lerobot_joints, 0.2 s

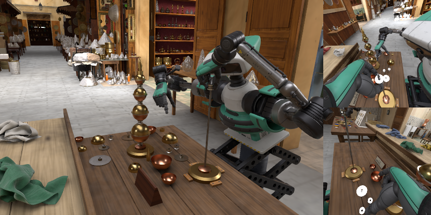R joints 88 77 -42 129 118 -71 15, 425 -140 234, -30 30 -91, 70 71 1, 72, tips 15 -12 123, 15 105 124, 6 44 74, -10 40 66, -21 39 59. L joints 133 62 -64 110 139 -87 14, 388 122 394, -37 -21 -90, -50 87 0, 11, tips 16 -29 124, 16 -65 125, 7 -45 63, -10 -43 56, -22 -42 51. Torso joints 68. Base. Camera 950 877 578, -41 -87 -29, -91 42 2
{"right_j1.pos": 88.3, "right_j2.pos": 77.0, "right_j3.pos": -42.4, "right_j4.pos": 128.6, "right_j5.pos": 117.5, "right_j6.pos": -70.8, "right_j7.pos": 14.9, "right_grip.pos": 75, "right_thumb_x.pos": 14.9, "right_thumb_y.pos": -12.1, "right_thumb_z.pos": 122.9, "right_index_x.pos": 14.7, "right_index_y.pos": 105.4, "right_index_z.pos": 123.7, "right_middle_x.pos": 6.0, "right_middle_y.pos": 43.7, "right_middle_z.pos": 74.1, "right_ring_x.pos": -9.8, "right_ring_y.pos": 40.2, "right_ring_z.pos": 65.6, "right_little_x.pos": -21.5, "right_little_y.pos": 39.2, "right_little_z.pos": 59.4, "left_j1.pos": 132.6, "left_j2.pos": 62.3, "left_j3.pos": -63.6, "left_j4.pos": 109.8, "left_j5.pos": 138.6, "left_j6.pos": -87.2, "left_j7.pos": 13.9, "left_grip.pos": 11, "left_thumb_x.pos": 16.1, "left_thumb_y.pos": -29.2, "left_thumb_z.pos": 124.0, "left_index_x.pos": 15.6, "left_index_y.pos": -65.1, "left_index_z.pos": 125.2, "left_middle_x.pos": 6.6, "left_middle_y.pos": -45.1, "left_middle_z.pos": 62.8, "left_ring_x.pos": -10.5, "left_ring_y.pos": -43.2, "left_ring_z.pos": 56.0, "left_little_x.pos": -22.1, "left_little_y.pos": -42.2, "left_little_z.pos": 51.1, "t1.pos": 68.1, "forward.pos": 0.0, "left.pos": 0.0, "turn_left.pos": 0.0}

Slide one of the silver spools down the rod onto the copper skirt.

{"right_j1.pos": 88.1, "right_j2.pos": 77.0, "right_j3.pos": -42.6, "right_j4.pos": 128.5, "right_j5.pos": 117.5, "right_j6.pos": -70.7, "right_j7.pos": 14.8, "right_grip.pos": 75, "right_thumb_x.pos": 14.8, "right_thumb_y.pos": -12.8, "right_thumb_z.pos": 122.9, "right_index_x.pos": 14.7, "right_index_y.pos": 105.7, "right_index_z.pos": 123.9, "right_middle_x.pos": 6.0, "right_middle_y.pos": 43.8, "right_middle_z.pos": 73.3, "right_ring_x.pos": -9.8, "right_ring_y.pos": 40.3, "right_ring_z.pos": 65.5, "right_little_x.pos": -21.1, "right_little_y.pos": 39.2, "right_little_z.pos": 59.4, "left_j1.pos": 127.4, "left_j2.pos": 68.0, "left_j3.pos": -66.1, "left_j4.pos": 117.5, "left_j5.pos": 136.7, "left_j6.pos": -81.5, "left_j7.pos": 10.2, "left_grip.pos": 0, "left_thumb_x.pos": 17.1, "left_thumb_y.pos": -40.1, "left_thumb_z.pos": 121.0, "left_index_x.pos": 17.0, "left_index_y.pos": -54.4, "left_index_z.pos": 122.2, "left_middle_x.pos": 6.5, "left_middle_y.pos": -45.2, "left_middle_z.pos": 63.4, "left_ring_x.pos": -10.7, "left_ring_y.pos": -43.4, "left_ring_z.pos": 55.7, "left_little_x.pos": -21.6, "left_little_y.pos": -41.6, "left_little_z.pos": 52.0, "t1.pos": 68.4, "forward.pos": 0.1, "left.pos": 0.1, "turn_left.pos": 0.0}
